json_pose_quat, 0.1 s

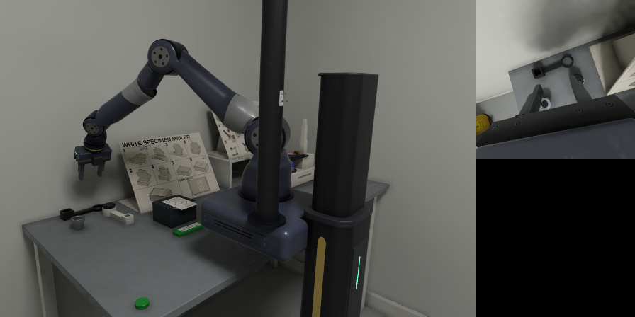R 682 233 932, 47 -4 -88, -7 -100 1, 55. Base. Camera -486 733 1265, 65 -73 -22, -74 -67 2
{"arm": {"position": [0.682, 0.233, 0.932], "rotation": [0.012, 0.970, -0.031, 0.241], "gripper": 0.055}, "base": [0.000, 0.000, 0.000]}

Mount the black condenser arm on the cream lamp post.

{"arm": {"position": [0.712, 0.266, 0.899], "rotation": [0.002, 0.969, -0.002, 0.248]}}
